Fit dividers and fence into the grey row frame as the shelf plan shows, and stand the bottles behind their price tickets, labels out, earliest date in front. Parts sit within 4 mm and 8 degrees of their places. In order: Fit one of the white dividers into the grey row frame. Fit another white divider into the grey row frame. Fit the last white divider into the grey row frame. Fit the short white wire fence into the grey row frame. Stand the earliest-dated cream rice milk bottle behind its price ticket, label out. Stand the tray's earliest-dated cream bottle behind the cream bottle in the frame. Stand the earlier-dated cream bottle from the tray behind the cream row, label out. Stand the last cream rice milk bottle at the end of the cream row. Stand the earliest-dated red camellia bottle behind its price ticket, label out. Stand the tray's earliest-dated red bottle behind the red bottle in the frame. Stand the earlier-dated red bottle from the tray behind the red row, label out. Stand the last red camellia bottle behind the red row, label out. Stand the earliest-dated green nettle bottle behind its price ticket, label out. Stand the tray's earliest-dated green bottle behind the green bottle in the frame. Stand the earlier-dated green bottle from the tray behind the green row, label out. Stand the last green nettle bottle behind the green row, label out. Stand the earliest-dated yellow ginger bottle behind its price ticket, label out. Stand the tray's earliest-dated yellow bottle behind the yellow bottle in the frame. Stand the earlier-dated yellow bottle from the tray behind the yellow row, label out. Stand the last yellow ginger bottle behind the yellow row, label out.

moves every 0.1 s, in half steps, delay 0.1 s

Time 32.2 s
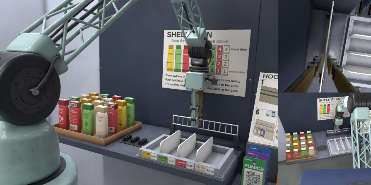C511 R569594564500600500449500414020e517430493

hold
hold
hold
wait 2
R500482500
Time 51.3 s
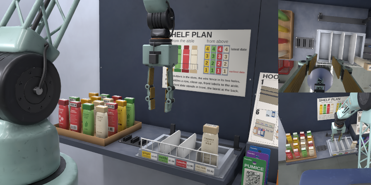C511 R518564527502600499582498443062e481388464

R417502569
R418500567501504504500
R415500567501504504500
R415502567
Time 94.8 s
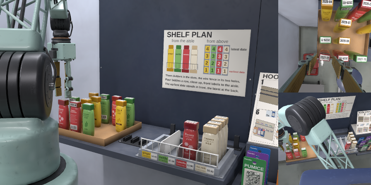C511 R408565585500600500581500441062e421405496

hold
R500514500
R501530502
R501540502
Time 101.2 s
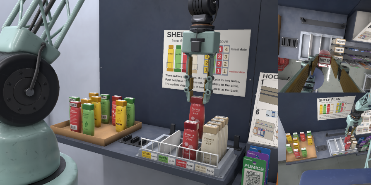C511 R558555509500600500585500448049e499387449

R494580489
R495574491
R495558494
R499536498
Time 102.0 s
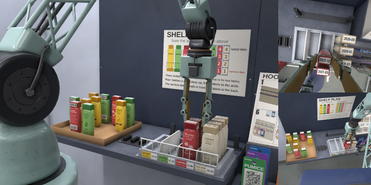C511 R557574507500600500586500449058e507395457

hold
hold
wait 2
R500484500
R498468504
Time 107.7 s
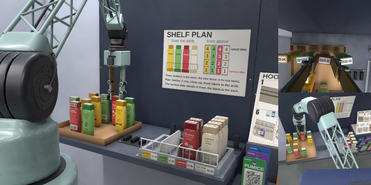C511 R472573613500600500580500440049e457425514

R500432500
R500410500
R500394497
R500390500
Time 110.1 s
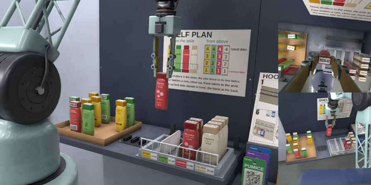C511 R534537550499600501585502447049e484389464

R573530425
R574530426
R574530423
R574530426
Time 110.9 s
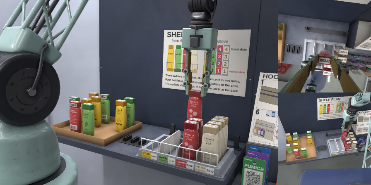C511 R563550521499600501585501448049e501390454

R511504488
hold
hold
R500498503500498500500
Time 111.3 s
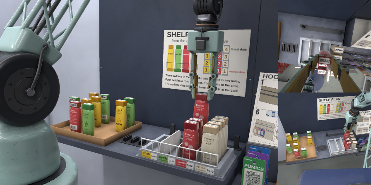C511 R564551519500600500585500448049e501391454

hold
hold
R497518497
R495540494
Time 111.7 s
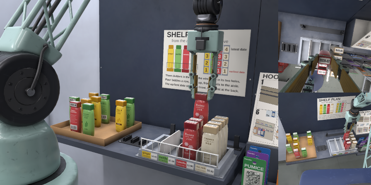C511 R564551519500600500586500449049e502391454

R494566492
R492576491
R495576491
R498558494
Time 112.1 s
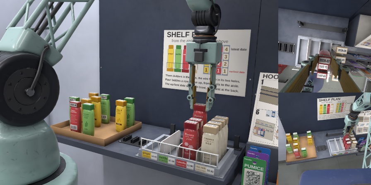C511 R563568517500600500586500449049e507397460

R497538497
R500522500500500500510
R499510498500500500506
hold
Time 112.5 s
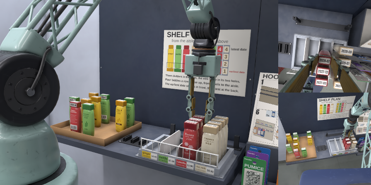C511 R563574517500600500586500449050e510399462

hold
hold
hold
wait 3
R500484500
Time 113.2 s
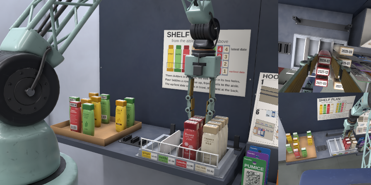C511 R563574517500600500586500449055e510399462

R497466503
R476456509
R454462520
R427476531
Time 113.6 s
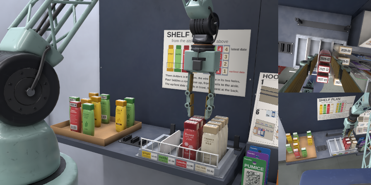C511 R558566519500600500586500449055e503395460

R410490538498500501507
R399496541
R399498541
R401500540501498502500
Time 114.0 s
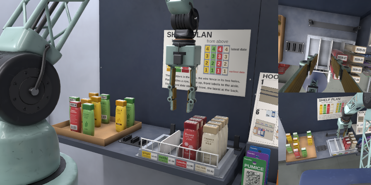C511 R537564528501600499586499449062e491392464

R402500542
R401500540
R401502543
R399502541
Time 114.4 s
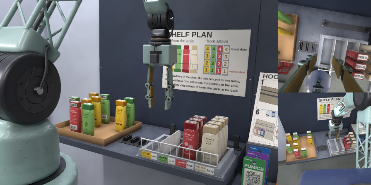C511 R515564537502600499586498449062e479390469

R399500541501498504500
R399500541
R401502543
R401502543
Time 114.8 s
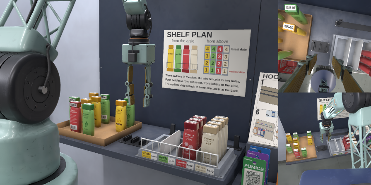C511 R493564546502600499587498450062e467390474

R401502540
R399502541501498504500
R401500543
R401500543
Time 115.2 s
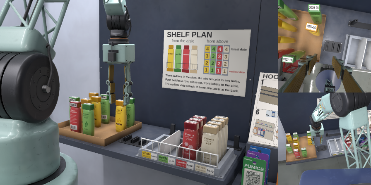C511 R472565555502600499587498451062e456392479

R399500541
R399500544
R401502543501498504500
R401502543
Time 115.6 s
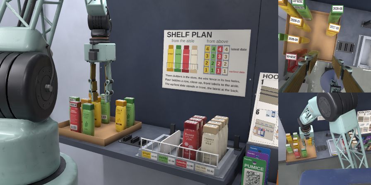C511 R450565564502600499587498451062e444394484

R401502543
R407500538
R419502533
R441502526
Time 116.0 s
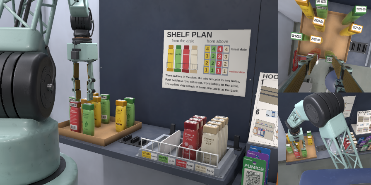C511 R432565571502600499587498451062e433398489

R466500518
R486500509
R497500503503500503500
hold
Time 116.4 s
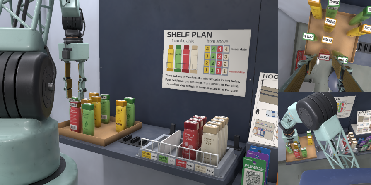C511 R425565574501600499587499451062e431399490

R502500499
hold
hold
R501514502
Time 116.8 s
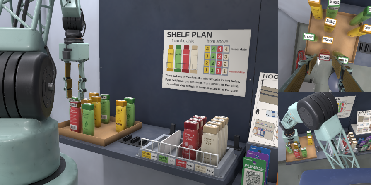C511 R425565574500600500587500451062e431398489

R501530502
R501542502
R500538500500500500497
R500524500
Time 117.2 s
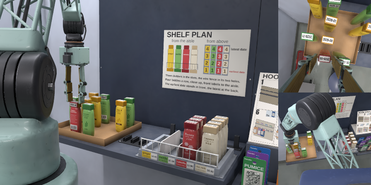C511 R425571574500600499587500451062e431402494

R500510500
R500502500
hold
R500500500500500500486
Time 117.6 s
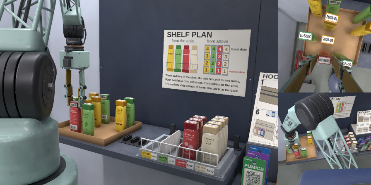C511 R425574575500600500587500451059e431403495

hold
hold
R500500500500500500492
hold
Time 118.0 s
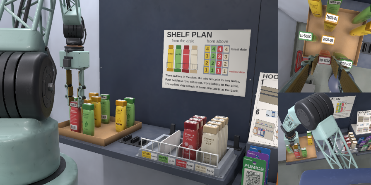C511 R425574575500600500587500451049e431403495

hold
R500486500500500500504
R500466500
R500434500
R501410502
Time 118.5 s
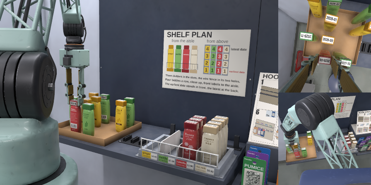C511 R425567575500600500587500451049e431399490

R500394500
R500392500
R500392500
R501392502
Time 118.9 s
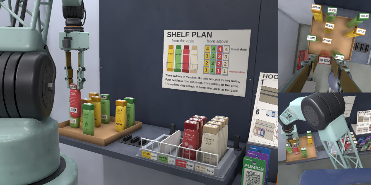C511 R426543575500600500587500451049e432390478

R510396500500502500500
R526408497500506500500
R555434491500520500500
R582462487500536500500
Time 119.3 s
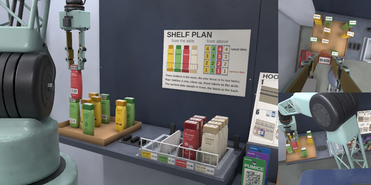C511 R432524574500600500584500445049e435384469

R600486483498558501500
R604496482500574500500
R606502480499582498500
R604506479499584496500
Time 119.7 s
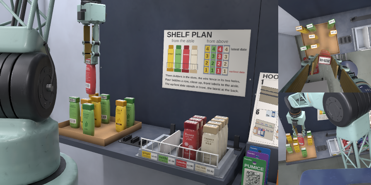C511 R451522570498600501552501415049e446382465

R604510479499586496500
R603514477497586497500
R605520476497586497500
R603524477497584497500
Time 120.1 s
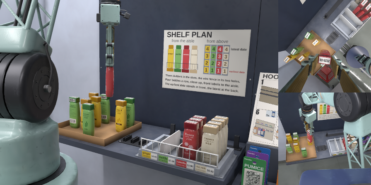C511 R476525564498600500481500402049e455383464

R602526476499584496500
R601524474499586496500
R601524471499586496500
R600526470499584496500
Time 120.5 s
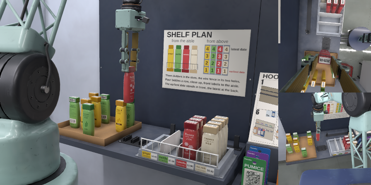C511 R499531559498600500425499434049e466384464

R600526470500584497500
R600526470500586497500
R600524467497586497500
R597524467497584497500
